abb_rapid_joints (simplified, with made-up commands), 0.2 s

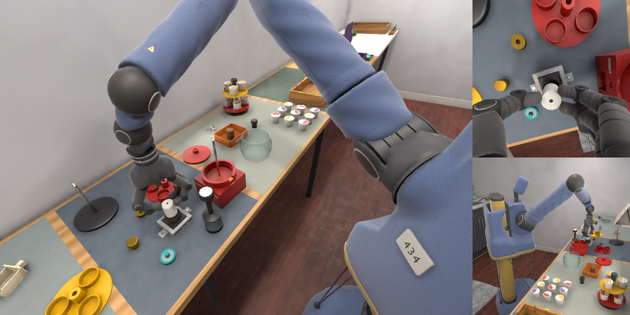R joints -30 137 29 122 -60 27 -48, 631 -363 89, 0 0 -100, -93 -36 0, 26, tips 0 -27 159, 15 19 161, -15 24 159. Torso joints 466. Base. Camera 465 77 579, -9 -77 -63, -98 18 -8
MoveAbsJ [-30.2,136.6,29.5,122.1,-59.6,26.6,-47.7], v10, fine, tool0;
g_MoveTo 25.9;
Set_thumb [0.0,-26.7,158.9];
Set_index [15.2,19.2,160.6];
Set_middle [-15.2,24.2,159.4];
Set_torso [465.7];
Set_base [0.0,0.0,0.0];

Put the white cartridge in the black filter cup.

MoveAbsJ [-31.0,136.4,29.2,122.3,-59.1,25.7,-47.5], v20, fine, tool0;
g_MoveTo 10.9;
Set_thumb [0.0,-22.4,157.4];
Set_index [15.2,14.2,158.6];
Set_middle [-15.2,21.1,157.9];
